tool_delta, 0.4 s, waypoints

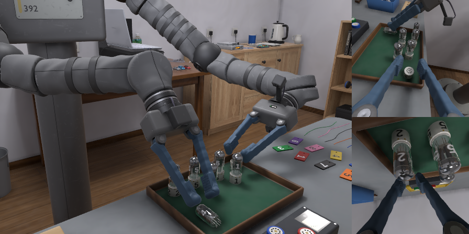R 47 297 445, 40 72 -57, 81 0 58, 25. L 144 296 613, -71 42 -57, -63 0 78, 33. Camera 346, 0 34 94, 100 -1 0

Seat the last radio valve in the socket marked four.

R505500506500514500505 L493501504518490490496
